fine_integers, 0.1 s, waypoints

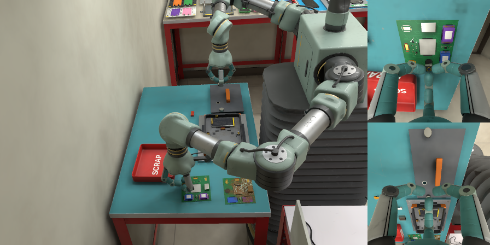R 390 -121 95, 0 0 -100, -87 49 0, 17, tips 0 -16 133, 14 9 133, -14 9 132. L 524 360 21, 1 0 -100, -56 83 0, 9, tips 0 16 133, 12 -9 133, -7 -4 129. Base. Camera 403 1055 825, 10 -78 -62, -99 -6 -9
38976,-12140,9537,15830,-27111,-8,1692,0,-1635,13287,1413,860,13273,-1411,852,13236,52391,35979,2079,-9123,30009,-43,944,0,1570,13266,1213,-858,13262,-669,-360,12882,0,0,0

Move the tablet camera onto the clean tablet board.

38986,-12205,9519,15834,-27113,-19,1673,0,-1629,13289,1479,847,13258,-1439,964,13146,52272,35918,1358,-9022,30120,-68,0,0,1013,12945,808,-67,12822,-687,-363,12851,-18,-40,-1
